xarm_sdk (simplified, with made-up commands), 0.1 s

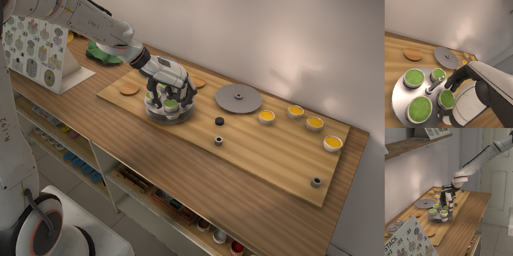R 605 98 942, 1 -1 -100, 71 -70 1, 61, tips 21 25 177, 34 107 178, 9 108 178, -15 58 88, -31 56 80. Base. Camera 55 -348 1514, 60 39 -70, 55 -83 1
arm.set_servo_cartesian([604.7, 97.6, 942.3, 179.3, -0.1, 45.5])
arm.set_gripper_position(380)
arm.move_thumb(21.4, 25.1, 176.5)
arm.move_index(33.6, 107.3, 178.3)
arm.move_middle(8.7, 107.5, 178.2)
arm.move_ring(-14.5, 58.3, 87.6)
arm.move_little(-31.1, 56.2, 80.1)
base.move(0.0, 0.0, 0.0)

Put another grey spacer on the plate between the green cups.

arm.set_servo_cartesian([604.3, 94.4, 960.3, 179.3, -0.2, 45.5])
arm.move_thumb(21.5, 25.1, 176.6)
arm.move_index(34.0, 107.4, 178.3)
arm.move_middle(8.6, 107.6, 178.1)
arm.move_ring(-14.6, 58.3, 90.1)
arm.move_little(-30.1, 56.2, 82.1)
base.move(0.0, 0.1, 0.0)
